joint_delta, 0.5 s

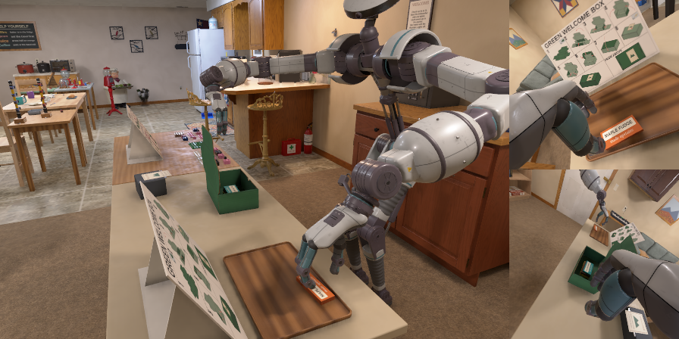R joints 105 58 -85 96 112 -61 -49, 711 -229 237, 1 0 -100, 16 99 0, 34, tips 22 31 153, 29 86 154, 6 86 155. L joints 89 75 -85 79 76 -33 17, 746 661 86, 3 0 -100, -99 -10 -3, 58, tips 21 -19 153, 30 -97 155, 5 -98 155. Torso joints 475. Base. Camera 1126 1207 586, -35 -87 -35, -93 38 -2

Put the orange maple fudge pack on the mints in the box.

R499500500499501500498499t500500500i500500500m500500499 L501487480522439508574499t500500500i500500500m500500500 B500500500
